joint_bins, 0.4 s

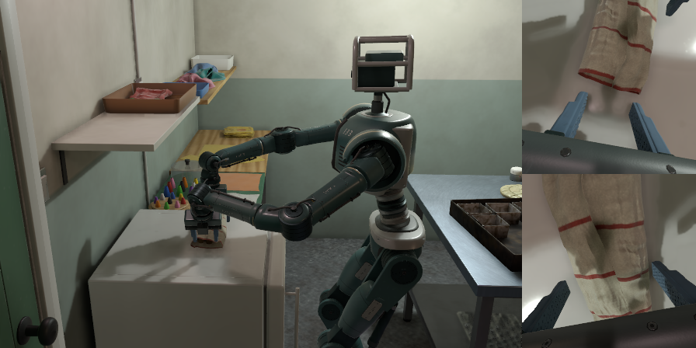R joints 82 -13 -90 29 -95 84 123, 580 47 52, 1 0 -100, 99 16 1, 108. L joints 60 42 -57 73 91 -79 -59, 562 219 60, 7 -49 -87, -99 -15 0, 56. Torso joints 407. Base. Camera 203 1672 773, 12 -94 -32, -99 -12 0

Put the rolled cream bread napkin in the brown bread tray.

120 122 125 114 126 120 121 251 128 128 128 128 128 128 128 130 128 128 128 128
